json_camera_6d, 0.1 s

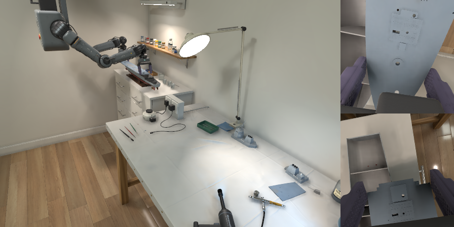R -214 -355 1868, 15 98 13, -85 20 -49, 91. L -488 -555 2255, -4 89 45, -85 20 -49, 86. Base. Camera 1496, 5 -90 -44
{"right": {"position": [-0.214, -0.355, 1.868], "rotation": [0.508, 0.034, -0.861, -0.848, 0.195, -0.493], "gripper": 0.091}, "left": {"position": [-0.488, -0.555, 2.255], "rotation": [0.528, 0.402, -0.748, -0.848, 0.203, -0.489], "gripper": 0.086}, "base": [0.000, 0.000, 0.000]}

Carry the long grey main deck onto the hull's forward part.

{"right": {"position": [-0.213, -0.356, 1.868], "rotation": [0.512, 0.034, -0.858, -0.845, 0.200, -0.497], "gripper": 0.087}, "left": {"position": [-0.488, -0.555, 2.254], "rotation": [0.534, 0.398, -0.746, -0.845, 0.204, -0.495], "gripper": 0.083}, "base": [0.013, 0.029, -0.012]}
